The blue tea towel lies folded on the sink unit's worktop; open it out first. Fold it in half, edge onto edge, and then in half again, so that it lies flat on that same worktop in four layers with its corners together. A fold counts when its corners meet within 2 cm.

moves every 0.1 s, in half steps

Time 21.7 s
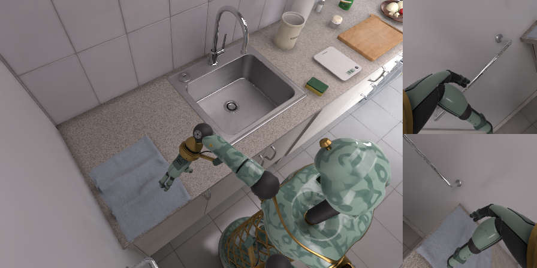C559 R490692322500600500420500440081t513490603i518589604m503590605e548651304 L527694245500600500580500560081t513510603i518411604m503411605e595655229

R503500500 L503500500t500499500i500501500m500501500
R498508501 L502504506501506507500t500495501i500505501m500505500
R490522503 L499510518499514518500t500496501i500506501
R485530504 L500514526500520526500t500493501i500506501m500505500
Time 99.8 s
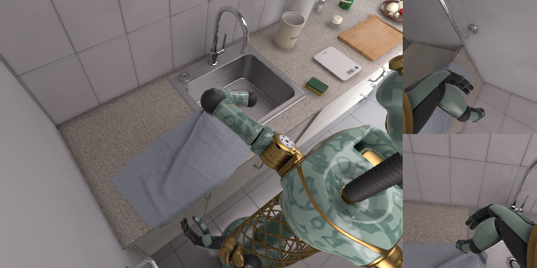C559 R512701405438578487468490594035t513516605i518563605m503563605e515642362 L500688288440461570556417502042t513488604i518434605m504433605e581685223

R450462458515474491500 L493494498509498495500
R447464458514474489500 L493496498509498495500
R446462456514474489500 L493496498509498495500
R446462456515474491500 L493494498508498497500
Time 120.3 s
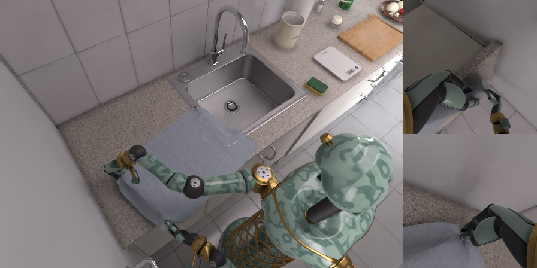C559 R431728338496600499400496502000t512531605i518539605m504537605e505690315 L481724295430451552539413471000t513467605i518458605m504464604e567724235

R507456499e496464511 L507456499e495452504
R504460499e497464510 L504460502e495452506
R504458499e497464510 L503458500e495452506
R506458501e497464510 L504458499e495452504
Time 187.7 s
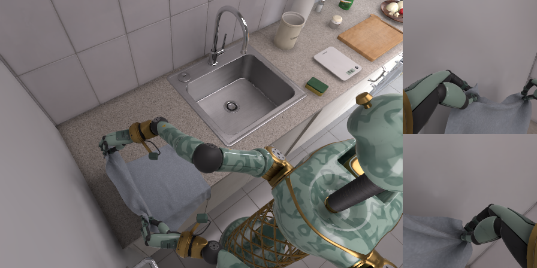C559 R433682339444582489419443485000t512531605i517541605m504539606e512639315 L471680288443537573582527550000t515460602i519454607m504469601e561659239

Re506528505 Le503516513
Re506530505 Le504516515
Re505532504 Le504516515
R506500501e504532505 Le504518515
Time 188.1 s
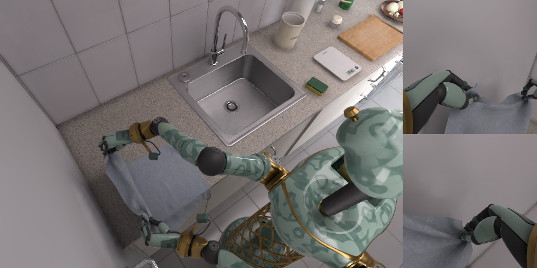C559 R433682339444582489419443485000t512531605i517541605m504539606e515644315 L471680288443537573582527550000t515460602i519454607m504469601e562661241

Re504532505 L506500498e504518518
Re502528506 Le504516518
Re499524506 L506500498e501516514
R504500499 Le500514513
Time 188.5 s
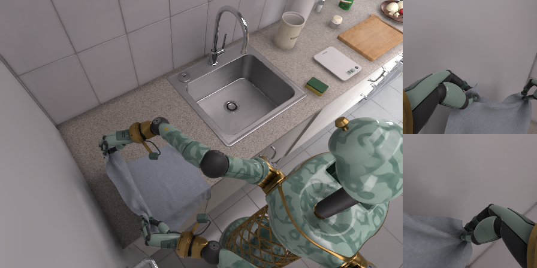C559 R433682339444582489420443485000t512531605i517541605m504539606e517649316 L471680288443537573582527550000t515460602i519454607m504469601e564663243

hold
hold
hold
hold
hold
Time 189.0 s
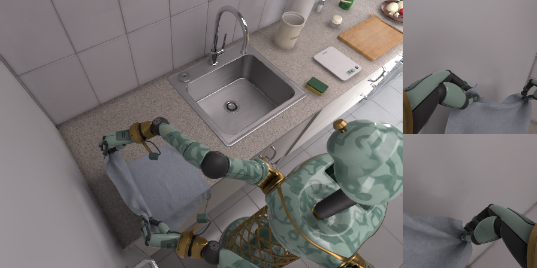C559 R433682339444582489420443485000t512531605i517541605m504539606e517650316 L471680288443537573582527550000t515460602i519454607m504469601e564663243

hold
R523514513500492497500 L519518508493506508500
R540528525502482493500 L532532518488512517500
R548532529502480493500 L537536525486516521500
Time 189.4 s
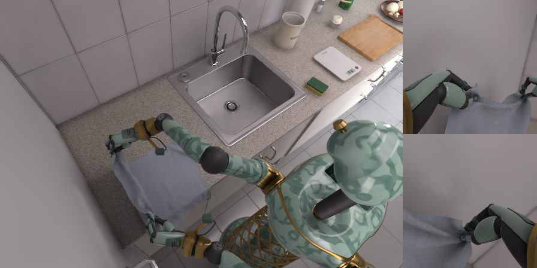C559 R438686343447584486419445478000t512531605i517541605m504539606e517649319 L474684290444537574582536544000t515460602i519454607m504469601e564667239

R548532529502480493500 L537534525484516522500
R545534528501480492500 L536534523484516522500
R545536528503480490500 L537536522485516519500
R545538526504478492500 L540538522481514518500
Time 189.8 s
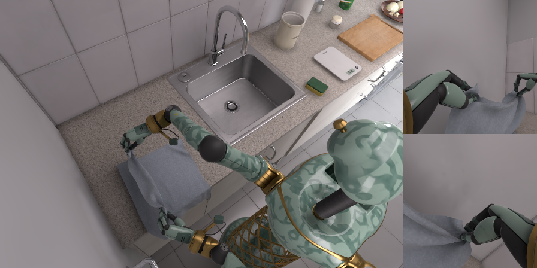C559 R447694349455587479421450464000t512531605i517541605m504540606e516650327 L482692296447538576580553529000t515460602i519454607m504469601e563677233

R545538526502478493500 L541540524479514516500
R545540526502478493500 L544542524478514514500e499532493
R545542526505478494500 L544544521475512514500
R545542526505480494500 L544544521475512514500
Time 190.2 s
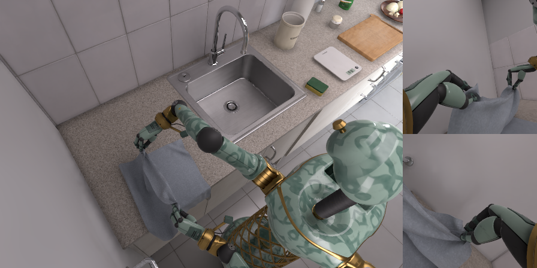C559 R455702354462589475425454452000t512531605i517541605m504540606e515653336 L489701300449544574576564513000t515459602i519454607m504469601e563682231

R544542524505480494500 L543542522478514514500
R544542524505480494500 L543544522479512516500
R544542524504480495500 L546546523479510516500
R543542522503480498500 L546544523479510516500
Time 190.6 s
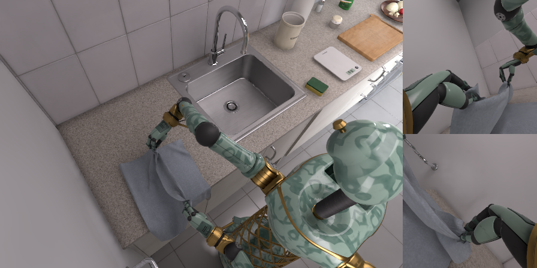C559 R466713360470591472433459438000t512531605i517541605m504540606e513659344 L499712306450551570566574494000t515459602i519454607m504469601e563686231

R543540522503480498500 L544544521481510518500
R541538524505480496500 L543544522481510518500
R540538522505480496500 L542544521479510516500
R539536518503482498500 L540544519481508515500
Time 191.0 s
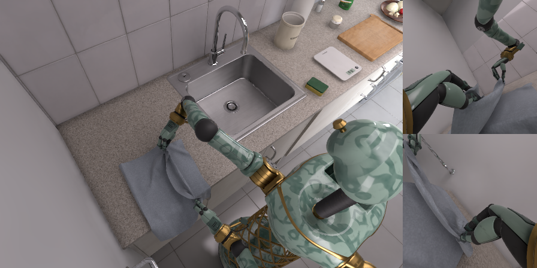C559 R474722365476593471442462428000t512531605i517541605m504540606e513665351 L508722310448554566555580478000t514459602i519454607m504469601e562689233

R538532516503484498500 L540542519484504515500
R535530516503484498500 L539540518484504515500e498530514
R532528515503484498500 L538538516481504515500e504540505
R534528514503486498500e515522532 L536540517481504515500e506540508
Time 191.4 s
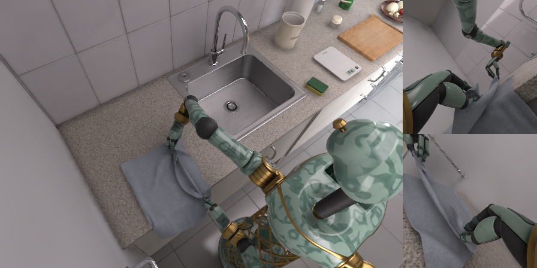C559 R481729369482594470450465421000t512531605i517541605m504540606e514671357 L515731314443556560545582466000t515459602i519454607m504469601e562696235

R533526513503486498500 L534538514484504512500e505538509
R522514508 L523522510491504507500e503524508
R510504503
L503500498498500501500
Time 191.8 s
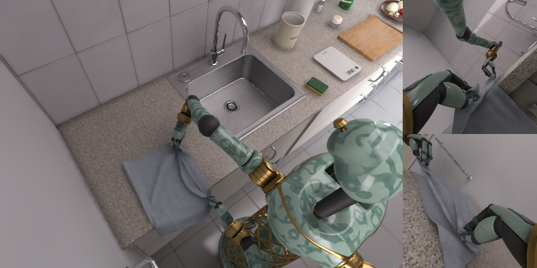C559 R485732371484594470454466418000t512531605i517541605m504540606e516673360 L519736316441557558541582460000t514459602i519454607m504469601e563701235

hold
hold
hold
hold
L501500502
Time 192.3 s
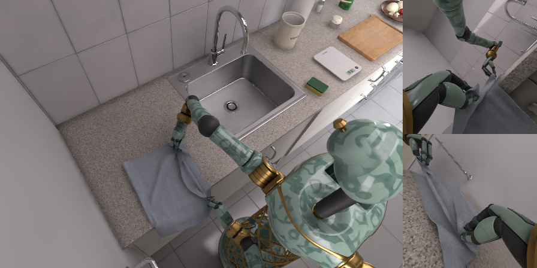C559 R484732371484594470454466418000t512531605i517541605m504540606e516673360 L519736316441557557541582460000t514459602i519454607m504469601e563701235

hold
L501500502
L503500500
hold
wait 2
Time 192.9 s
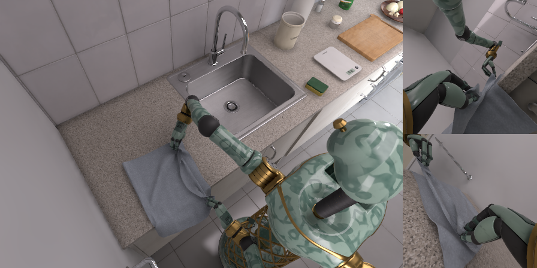C559 R484732371484594470454466418000t512531605i517541605m504540606e516673360 L518736316441557557541582460000t514459602i519454607m504469601e563701236

hold
R507504499500498500500 L507514502499500498500e504516502
R510508500 L512526506496498495500e510532503
R511508501500498503500 L513530507496498495500e512538503
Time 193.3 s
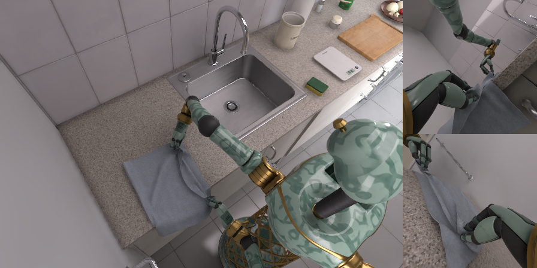C559 R485733371484594470455466418000t512531605i517541605m504540606e516673361 L519740317442559556543581459000t514459602i519454607m504469601e564704236

R511508501500496503500 L511530507495498496500e511534507
R511508501 L506530511495498496500e507528515
R508508501 L504530515496498495500e506526518
R507508502 L502528516496498495500e510530520
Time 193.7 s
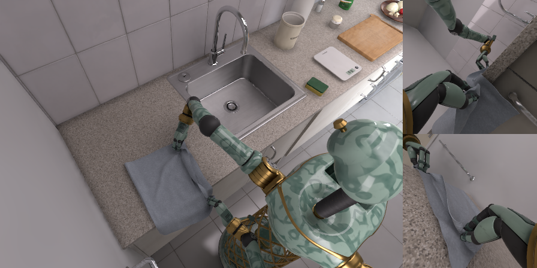C559 R486735372484594469456465417000t512531605i517541605m504540606e516675362 L520746320443562553546578458000t514459602i519454607m504469601e566711238

R507508502 L501526514496500495500e511528517
L502516509496500498500e505518514
R504502499 L502508503
L503504500499500498500
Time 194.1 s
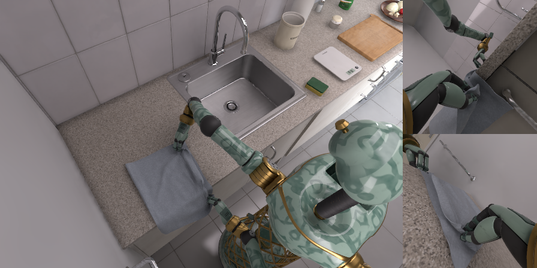C559 R487736372484594469456465417000t512531605i517541605m504540606e517676363 L520749321444564552547577456000t514459602i519454607m504469601e568716240

hold
hold
hold
hold
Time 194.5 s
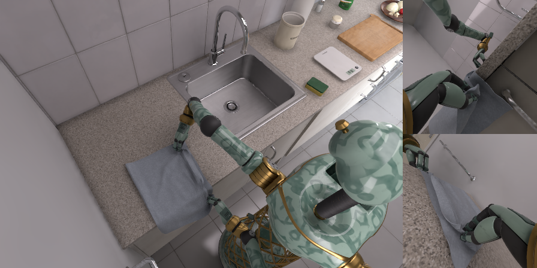C559 R487736372484594469456465417000t512531605i517541605m504540606e517676363 L520749322444564552547577456000t514459602i519454607m504469601e568716240

hold
hold
hold
hold
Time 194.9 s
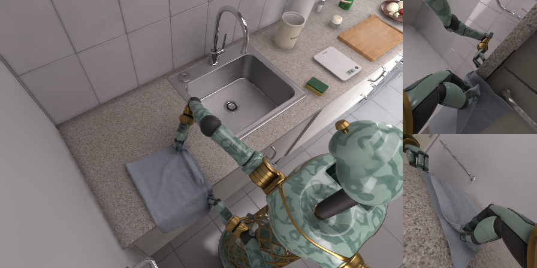C559 R487736372484594469456465417000t512531605i517541605m504540606e517676363 L520749322444564552547577456000t514459602i519454607m504469601e568716240

hold
Ri500490496 L498502501t503473482i496528485
R501500502t501509496i501496498m499500498 L498502504t501483490i497521490m500496500
Rt500499498i501509501m499511500 Lt499505500i499502497m499485504
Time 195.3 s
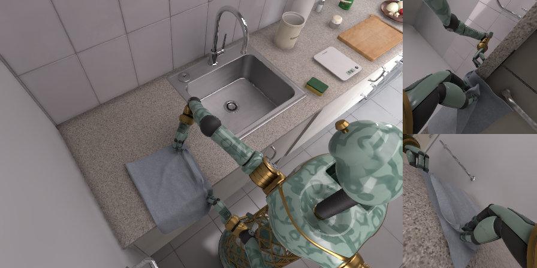C559 R487736372484594469456465417000t513531605i519541605m504540606e517676363 L519749322444564552547577456000t515459602i519454607m504469601e568716241

Rt500492499i500514500m500515500 Lt498522503i500488500m499472505
Rt500490500i500517501m500514500 Lt498526503i499486499m499472505
Rt500490500i499516499m500509499 Lt497529503i498486498m499472504
Rt500490501i499506499m500504499 Lt499513501i499493499m500488501
